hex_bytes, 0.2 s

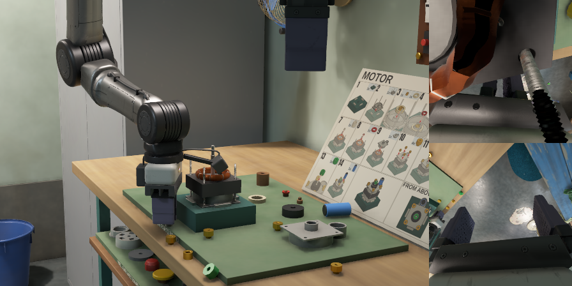R 93 58 708, 0 100 0, -10 0 -99, 94. L -90 387 1177, 0 100 0, -9 0 -100, 13. Base. Camera 418, 0 21 98, 100 0 0

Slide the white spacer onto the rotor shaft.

8008008008008008000008008007E6800800800E5D800800800
